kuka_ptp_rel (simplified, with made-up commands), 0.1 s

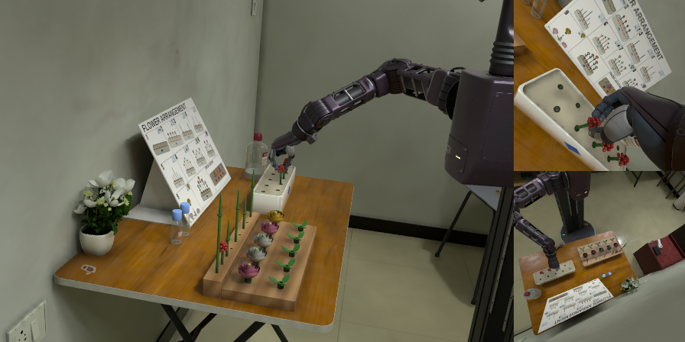R joints 98 80 -123 104 45 -46 55, 465 -430 117, -4 -18 -98, 98 -18 -1, 13, tips 11 26 105, 20 52 105, 6 51 106, -9 36 47, -18 35 43. Torso joints 571. Base. Camera 559 1144 616, -1 -95 -31, -100 -1 7

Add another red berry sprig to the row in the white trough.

PTP_REL {A1 -0.41, A2 -0.20, A3 -0.09, A4 -0.30, A5 -0.35, A6 0.40, A7 0.40}
GRIP(0.1)
SET_thumb({thumb_x 1.5, thumb_y -0.7, thumb_z -0.1})
